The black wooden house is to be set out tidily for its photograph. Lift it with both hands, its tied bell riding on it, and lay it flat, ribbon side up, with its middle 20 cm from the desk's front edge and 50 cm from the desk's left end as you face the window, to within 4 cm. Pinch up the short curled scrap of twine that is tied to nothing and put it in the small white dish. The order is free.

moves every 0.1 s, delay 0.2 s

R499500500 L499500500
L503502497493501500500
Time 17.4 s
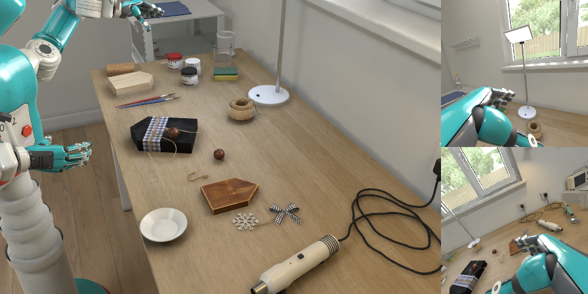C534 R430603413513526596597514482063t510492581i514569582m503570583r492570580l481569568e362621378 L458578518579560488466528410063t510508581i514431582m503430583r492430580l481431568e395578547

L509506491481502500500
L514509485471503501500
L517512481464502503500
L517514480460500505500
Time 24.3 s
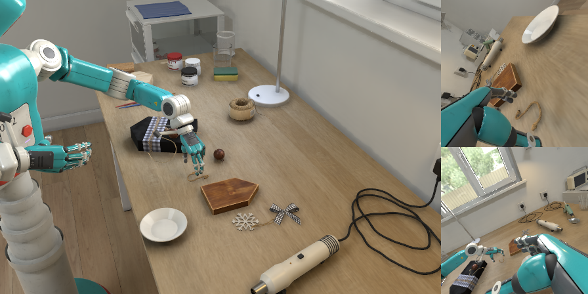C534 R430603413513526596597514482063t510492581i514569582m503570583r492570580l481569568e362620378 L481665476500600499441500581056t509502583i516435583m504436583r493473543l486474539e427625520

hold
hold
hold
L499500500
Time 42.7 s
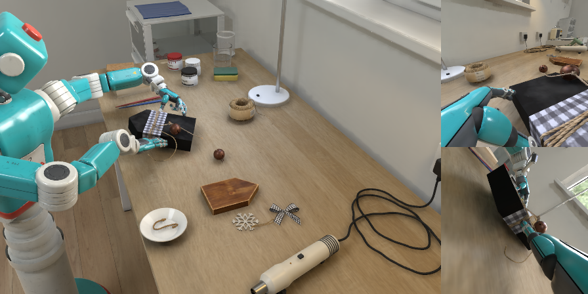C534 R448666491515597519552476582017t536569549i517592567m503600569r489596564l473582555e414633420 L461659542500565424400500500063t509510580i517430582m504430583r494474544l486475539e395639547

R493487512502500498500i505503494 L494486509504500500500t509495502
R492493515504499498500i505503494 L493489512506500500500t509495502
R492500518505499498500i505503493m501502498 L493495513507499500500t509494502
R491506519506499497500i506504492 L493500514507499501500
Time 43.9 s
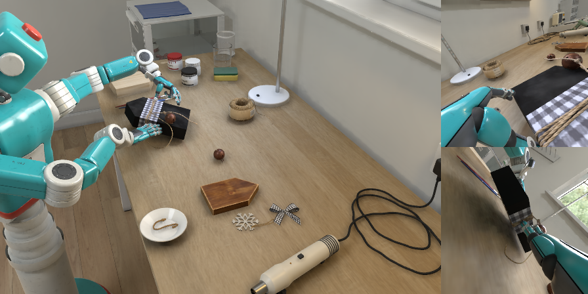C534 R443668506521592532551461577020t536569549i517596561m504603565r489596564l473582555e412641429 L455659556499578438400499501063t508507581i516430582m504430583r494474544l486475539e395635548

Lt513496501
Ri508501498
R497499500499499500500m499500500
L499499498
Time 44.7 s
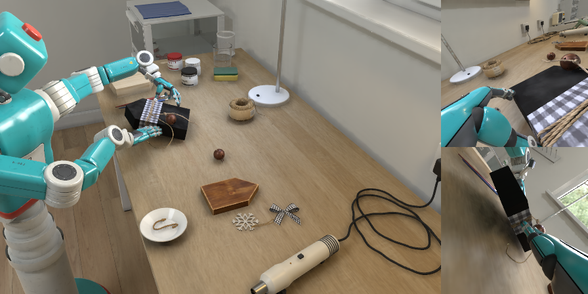C534 R443669506521592532551462577019t536569549i517594564m503601567r489596564l473582555e412642429 L455660556499578438400499501063t510508581i516430582m504430583r494474544l486475539e395635548

R497510501i509503496 L499510498
R498509501 L499510498i498502501
R499508501i509501497 L499510498
R499506501i509501497 L500509498500499501500t512494501i494505502
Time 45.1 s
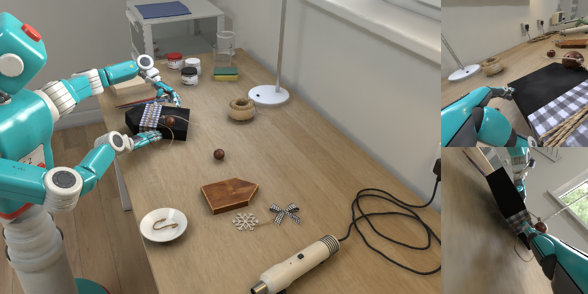C534 R443673506522592532550461577019t536569549i518594565m503601567r489596564l473582555e410646430 L455663556500578438400501501063t510509581i521427580m504430583r494474544l486475539e396637548

R499504501 L501507498i493507503
R498502500i508504494 L500506499500499502500t512495501i491508504
R498500499 L500505500t511495501i489509504
R498499497i507503495 L500504502t510495501i487510504
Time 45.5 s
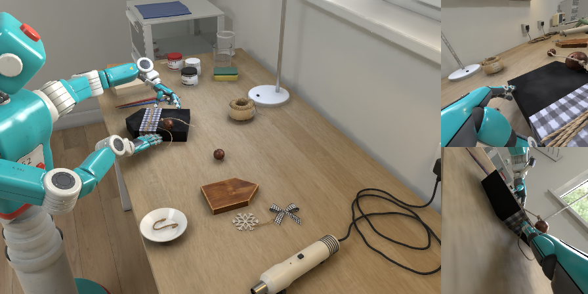C534 R443676506522592532550461577019t536569549i519594564m503601567r489596564l473582555e410647430 L455665557502578437400502500063t511509581i524426580m504430583r494474544l486475539e396638547

R498497494 L500502505i486511504
R498495492i503502497 L500500508t506495501i485512504
R498488492i497499502 L499493508t503497500i484512503
R497480492i495498504 L499481506t494501500i498500500
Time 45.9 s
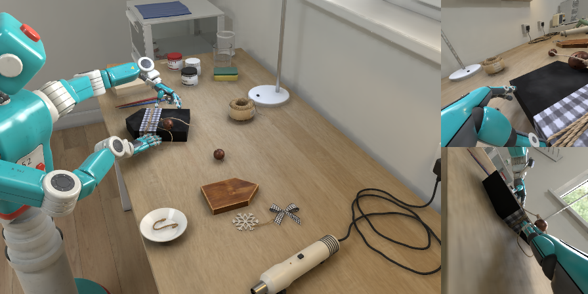C534 R443675504521592532550462578020t536569549i525597559m503601567r489596564l473582555e410647428 L456665559501578437400501500063t518506582i513434583m504430583r494474544l486475539e399637547

R496472493i494498504 L498471504t492503500i504493499
R497465495i495498502 L498464502i505492499
R498461495i497499501e508472495 L498461502i504495499
R498461495e508465494 L499461504
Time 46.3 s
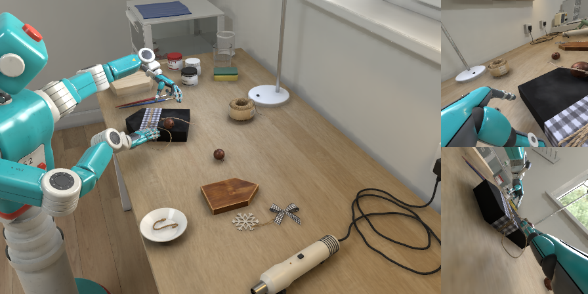C534 R442664501521592532550462578019t536569549i519595564m503601567r489596564l473582555e413640424 L456655562500578438400500499063t511507581i513433583m504430583r494474544l486475539e400632548

R498468495e506465496 L499468504
R498477495 L499476502e517489495
R498486497 L498486500e512494496
Le506498498
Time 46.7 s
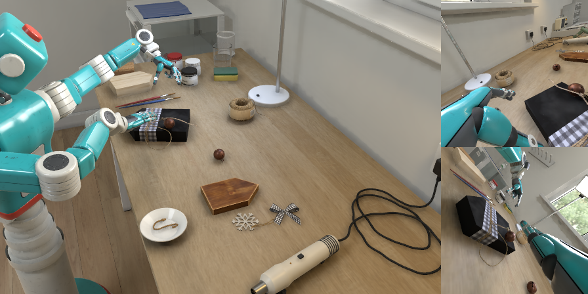C534 R442650499521593531550462578019t536569549i518595564m503601567r489596564l473582555e415628421 L456641564500578438400500499063t510508581i515430582m504430583r494474544l486475539e406626547

hold
hold
hold
hold
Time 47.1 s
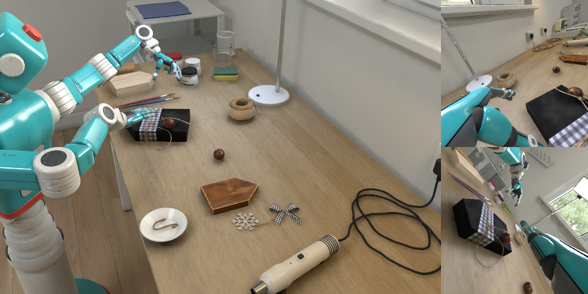C534 R442649499521592531550462578019t536569549i518595564m503601567r489596564l473582555e415627421 L456640564500578437400500499063t510508581i515430582m504430583r494474544l486475539e406625547

hold
R499500499
hold
hold
hold
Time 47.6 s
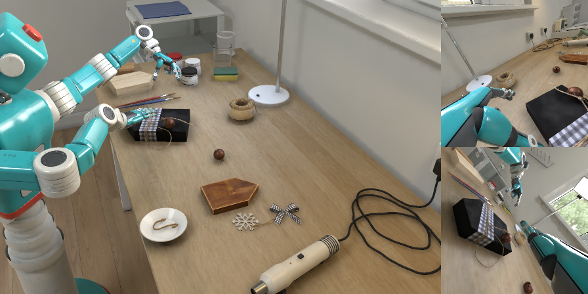C534 R442649499521592531550462578019t536569549i518595564m503601567r489596564l473582555e415627421 L456640564500578438400500499063t510508581i515430582m504430583r494474544l486475539e406626547

R498499499
R498496499 L498496499
R498491499e499486501 L498490499e504491499
R498484499e498476502 L498483498e503484499
R498478499e497472502 L497477498e502478500
R498473500e497470503 L497473499e503475499
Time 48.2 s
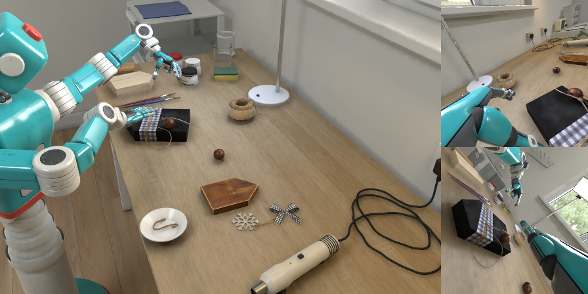C534 R442647499521592531550462578019t536569549i518595564m503601567r489596564l473582555e415621421 L456637564500578438400500499063t510508581i515430582m504430583r494474544l486475539e407622547

R499472500e497469503 L498472499e504474499
R499476499e497473502 L498475498e503476499
R499477499e497474502 L498477498e502477499
R498478499e497475502 L498477498e501476500
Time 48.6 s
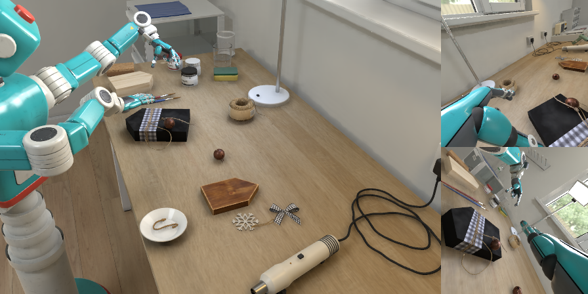C534 R442635499521592531550462578019t536569549i518595564m503601567r489596564l473582555e413608421 L456626564500578438400500499063t510508581i515430582m504430583r494474544l486475539e407612547

R498478499e497475503 L498477498e501475500
R498477499e497475503 L498477498e502476500
R498476499e498474503 L498476498e503476499
R498479499e498476503 L498478498e502477499
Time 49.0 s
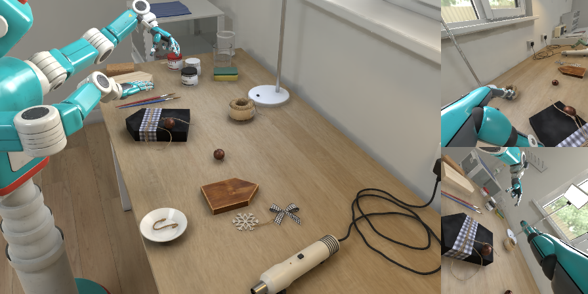C534 R442626499521593531550462578019t536569549i518595564m503601567r489596564l473582555e412597422 L456617564500578438400500499063t510508581i515430582m504430583r494474544l486475539e407603547

R499480499e498478503 L498479498e501478500
R499482499e498480503 L498481498e502479499
R498486500e498483503 L498486498e501483499
R498493500e499489503 L497492498e500490500
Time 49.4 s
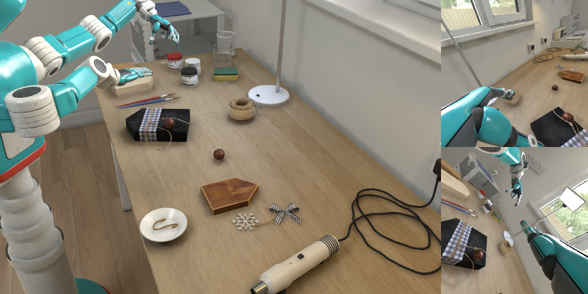C534 R442617499521592531550462578019t536569549i518595564m503601567r489596564l473582555e411587422 L456608564500578438400500499063t510508581i515430582m504430583r494474544l486475539e407594547

L497497498
hold
hold
hold
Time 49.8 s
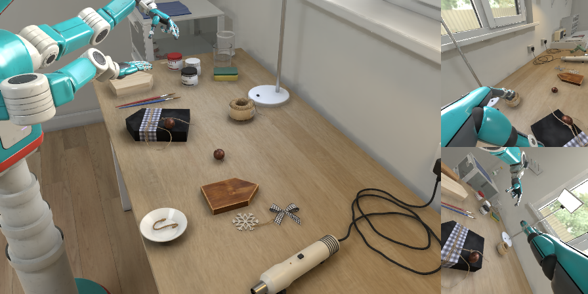C534 R442615499521593531550462578019t536569549i518595564m503601567r489596564l473582555e411585422 L456605564500578438400500499063t510508581i515430582m504430583r494474544l486475539e406592547

hold
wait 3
Re501500502 Le498494501
hold
Lt500499500i500501500m500502499
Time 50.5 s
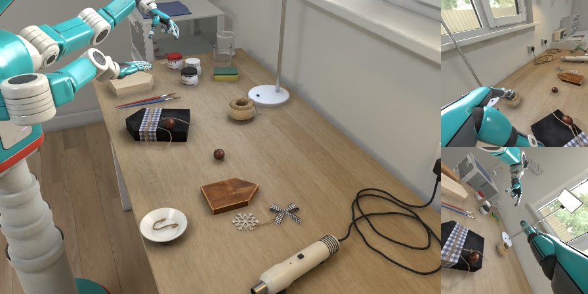C534 R443615499521593531550462578019t536569549i518595564m503601567r489596564l473582555e411585422 L456605564500578437400500499063t510508581i515430582m504430583r494474544l486475539e406591548

L497503494502500497500t500486501i500512501m500513500e488507504
R498499499 L496510486504501493500t500486501i500514501m500512500e473520506
L492517478506501489500t500488500i500512500m500512500
L491521471508501485500t500490500i500510500m500512500
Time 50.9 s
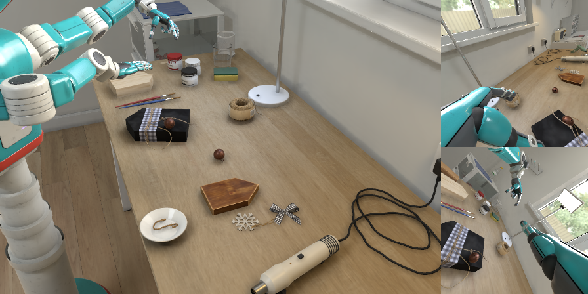C534 R443615499521593531550462578019t536569549i518595564m503601567r489596564l473582555e411585422 L456607563502580439400502500053t510500582i515438583m504437583r494474544l486475539e399595549

L490524466509502484500t500487500i500511500m500512500
L489525463509502484500t500487500i500512500m500513500
L488525461508502483500t500488500i500512500m500512500
L488524461509502483500t500495499i500504499m500503499r500500499
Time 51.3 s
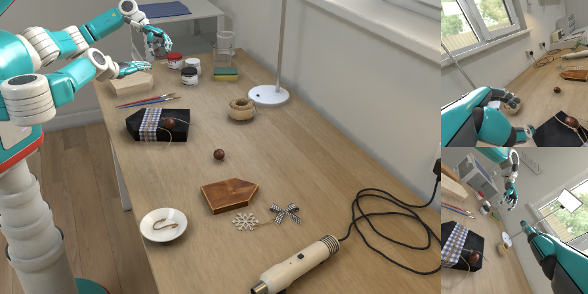C534 R442614499521593531550462578019t536569549i518595564m503601567r489596564l473582555e411585422 L453616550518584449403523503023t510486583i515452583m504452583r494474544l486475539e383610547

L487524460509502483500t501490497i500507498m500505498r500500498l500500498
L486525460509502483500t500497499i500503499m500503499r499500500l500499500
L485526460509502483500t500493498i500505499m500505499r500500499l500499499
L485526460509502484500i499503499m500504499r500500498l500500498
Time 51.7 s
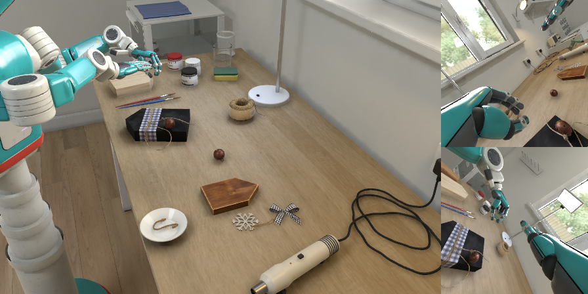C534 R442614499521593531550462578019t536569549i518595564m503601567r489596564l473582555e411585422 L449627534538583459411545510003t511474581i515462582m504461582r494474543l486474539e369623536

L486525462509502484500t500501500i500499500m500500501r500500501l500500501e477514464
L487525466508502485500t500497499i500501500m500501500r500499500l501500500e478506470
L488524471507502487500t500504502i501498501m500498501r500500501l500500501e482502476
L489523475506501490500r500500501l500500501e487502480
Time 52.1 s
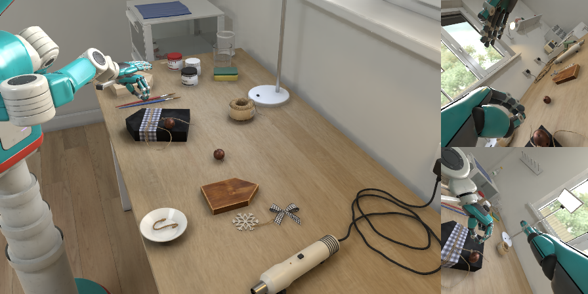C534 R442614499521593531550462578019t536569549i518595564m503601567r489596564l473582555e411585422 L444638517557577469425563520000t510472580i515464582m504464582r493474542l486474538e359630520

L490522480504500493500e491501484
L491520484e495501489
L494514490t500501500e498500495
L497506496501501500500e500500499
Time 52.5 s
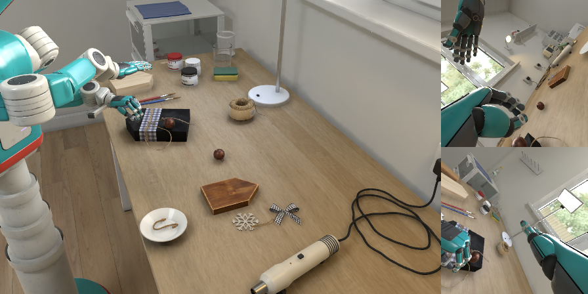C534 R442614499521593531550462578019t536569549i518595564m503601567r489596564l473582555e411585423 L440648507566570474434571525003t510475582i516462583m504463583r493474543l486474539e354630512

hold
hold
hold
hold
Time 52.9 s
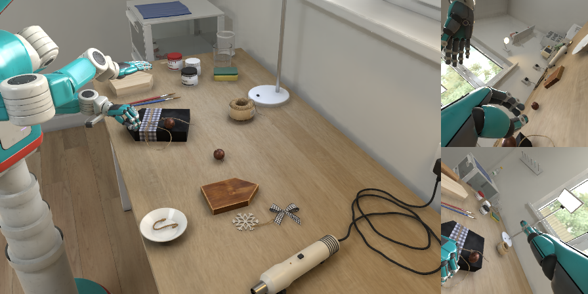C534 R442614499521593531550462578019t536569549i518595564m503601567r489596564l473582555e411585423 L439651506566571474434571526004t510476582i516462583m504462583r493474544l486474540e354630512

hold
L499499500
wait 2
L499511501
L499522502e506506498
L499525501e507506500
L500523502e508506500
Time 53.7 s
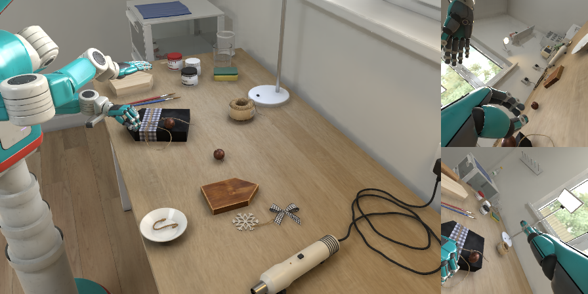C534 R442614499521593531550462578019t536569549i518595564m503601567r489596564l473582555e411585423 L439654506566570474435571526004t510476582i516462583m504462583r493474544l486474540e356631511

L500520502e508505501
L500517503e508504502
L501513505500499501500e508504502
L502509507e508503503
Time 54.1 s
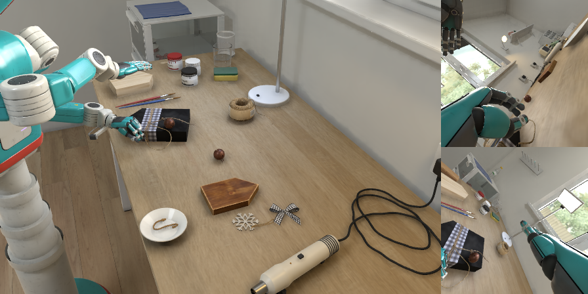C534 R442614499521593531550462578019t536569549i518595564m503601567r489596564l473582555e411585423 L440664507566570474435571526004t510476582i516462583m504462583r493474544l486474540e359634511

L501504507500500500500e506502505
L501501506e505500507
Le503499507
L500499501
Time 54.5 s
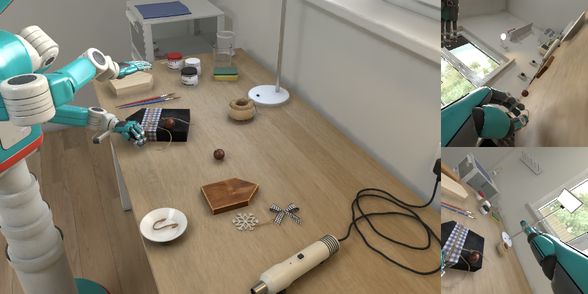C534 R442614499521593531550462578019t536569549i518595564m503601567r489596564l473582555e411585423 L441667510566571474434571526004t510476582i516462583m504462583r493474544l486474540e361634513

L500499502
L500499502
L500500503
L501500504
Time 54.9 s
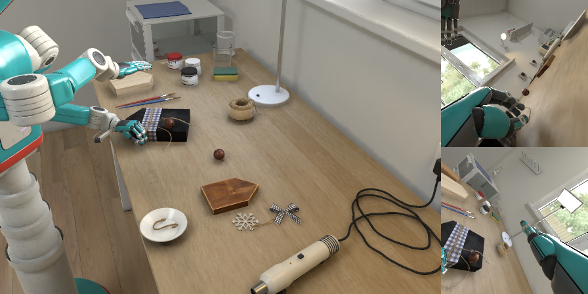C534 R442614499521593531550462578019t536569549i518595564m503601567r489596564l473582555e411585423 L441667511566571474434571526004t510476582i516462583m504462583r493474544l486474539e361634514

L501499506
L502499507
L502499508l501501500
L503499509
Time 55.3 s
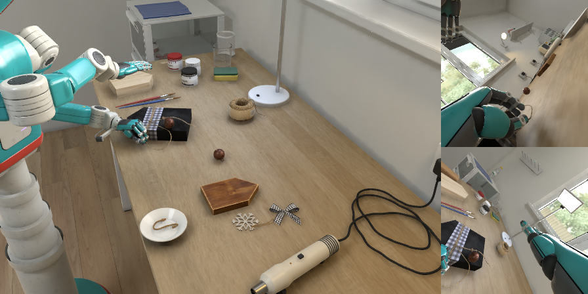C534 R442614499521593531550462578019t536569549i518595564m503601567r489596564l473582555e411585423 L442667513566571474434571526004t510476582i516462583m504462583r493474544l486474539e363634515

L503499510
L503500510
L503499510
L503499511
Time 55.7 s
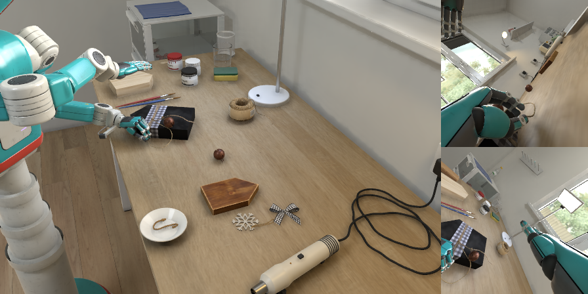C534 R442614499521593531550462578019t536569549i518595564m503601567r489596564l473582555e411585423 L444667517566571474434571526004t510476582i516462583m504462583r494474544l487475539e365634518

L504499511l499500500
L504499510
L503499510l499499500
L502500509
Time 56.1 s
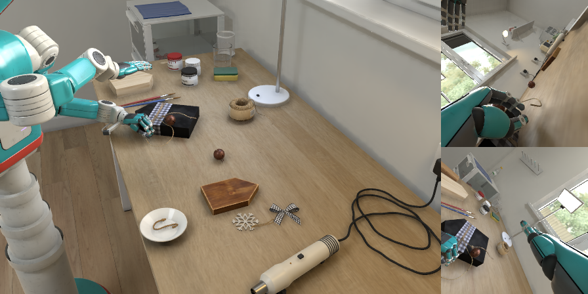C534 R442614499521593531550462578019t536569549i518595564m503601567r489596564l473582555e411585423 L446667522566571474434571526004t510476582i516462583m504462583r494474544l486475539e368634520

L502500508
L502499507
L502499506
L501499505l501500500
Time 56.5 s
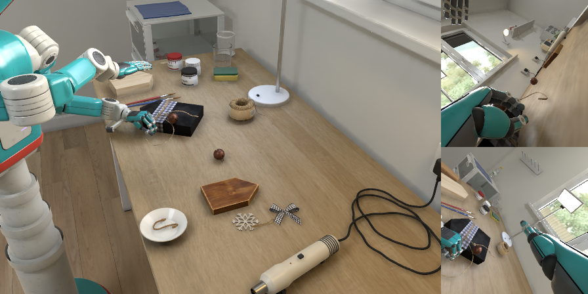C534 R442614499521593531550462578019t536569549i518595564m503601567r489596564l473582555e411585423 L447667526566571474434571526004t510476582i516462583m504462583r493474544l486474539e370634522

L500499503
L500500502
L500500502
hold
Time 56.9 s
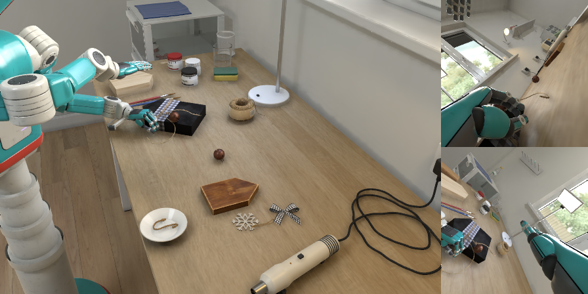C534 R442614499521593531550462578019t536569549i518595564m503601567r489596564l473582555e411585423 L448667528566571474434571526004t510476582i516462583m504462583r493474544l486474539e371634523

L498498496l500501500
L496495492
L495489489
L494482488
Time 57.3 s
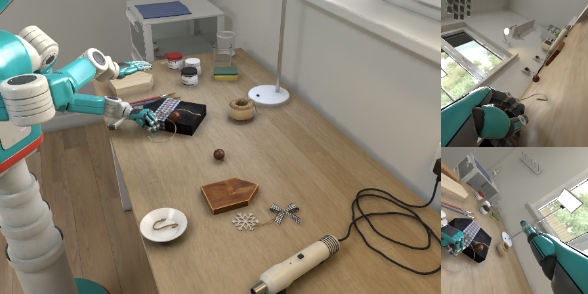C534 R442614499521593531550462578019t536569549i518595564m503601567r489596564l473582555e411585423 L448667527566571474434570526004t510476582i516462583m504462583r494474544l486474539e370633523

L494474489
L495467491
L496465493
L497465493e490485512
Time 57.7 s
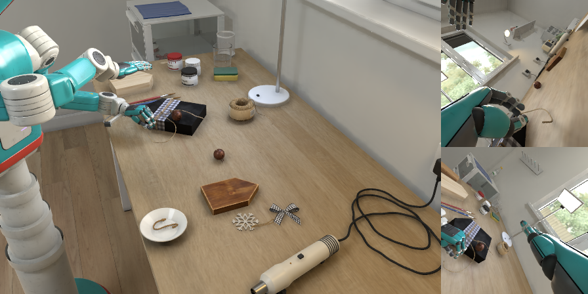C534 R442614499521592531550462578019t536569549i518595564m503601567r489596564l473582555e411585422 L446658523566571474434570526004t510476582i516462583m504462583r494474544l486475539e363629525

L497469494
L497475495
L498486497
L499495498
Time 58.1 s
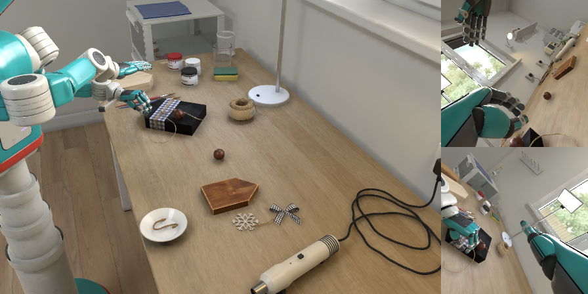C534 R442614499521593531550462578019t536569549i518595564m503601567r489596564l473582555e411585423 L445645521565571474434570526004t510476582i516462583m504462583r494474544l486475539e359622531

hold
hold
hold
hold
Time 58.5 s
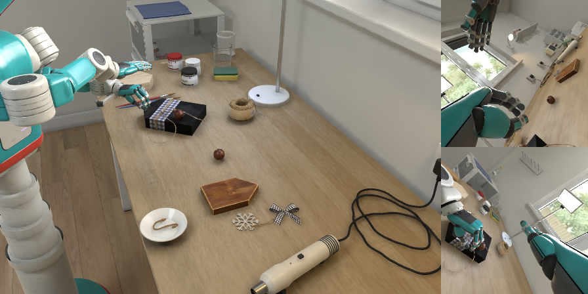C534 R442614499521593531550462578019t536569549i518595564m503601567r489596564l473582555e411585422 L445642520566571474434571526004t510476582i516462583m504462583r494474544l486475539e359621531

hold
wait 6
L497498501t500506500i500494500m500494500
L494497501t500518500i500482500m500482500
L492495502t500528500i501472500m500471500
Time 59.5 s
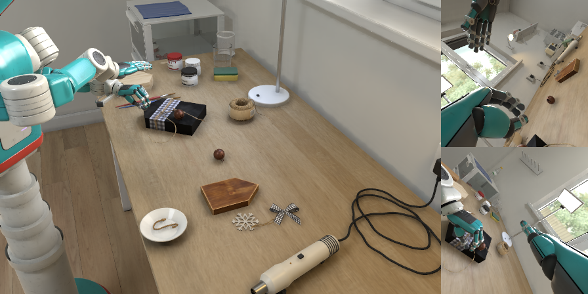C534 R442614499521593531550462578019t536569549i518595564m503601567r489596564l473582555e411585422 L445642520566571474434571526004t510476582i516462583m504462583r494474544l486475539e359621531

L491494503t500525499i499477500m500475500
L490494504i499487499
L489493504i499495499
L489493503
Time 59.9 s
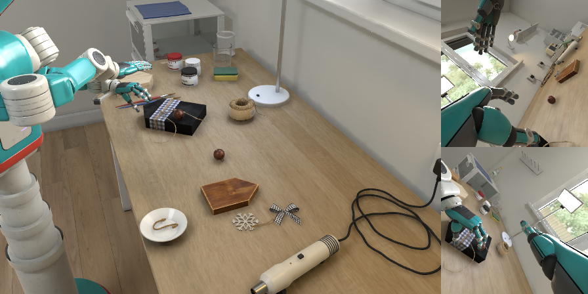C534 R442614499521593531550462578019t536569549i518595564m503601567r489596564l473582555e411585422 L442640521566571474434571526060t510504582i516434583m504433583r494474544l486475539e356619530

L490494503m500499500
L492495503
L494497502
L496498501
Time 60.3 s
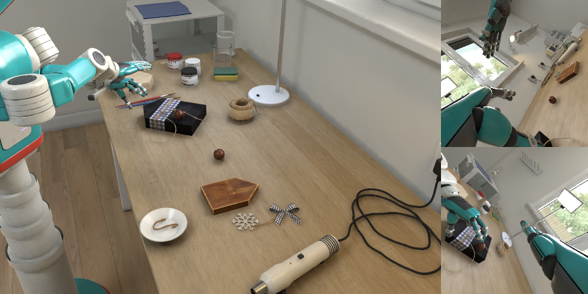C534 R442614499521593531550462578019t536569549i518595564m503601567r489596564l473582555e411585422 L438638523566571474434571526063t510507581i516431582m504430583r494474544l486475539e353617529

hold
L498499500
hold
hold
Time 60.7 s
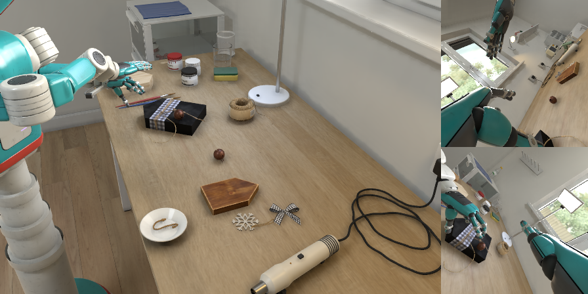C534 R442614499521593531550462578019t536569549i518595564m503601567r489596564l473582555e411585423 L437637524566571474434571526063t510507581i516431582m504430583r494474544l486475539e352617528

hold
hold
hold
hold
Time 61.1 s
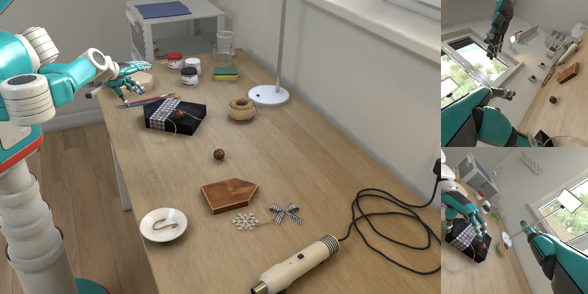C534 R442614499521593531550462578019t536569549i518595564m503601567r489596564l473582555e411585423 L437637524566571474434571526063t510507581i516431582m504430583r494474544l486475539e352617528

hold
hold
hold
hold
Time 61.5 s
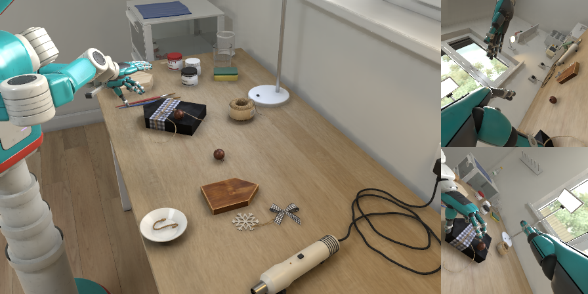C534 R442614499521593531550462578019t536569549i518595564m503601567r489596564l473582555e411585423 L437637524566571474434571526063t510507581i516431582m504430583r494474544l486475539e352617528

done
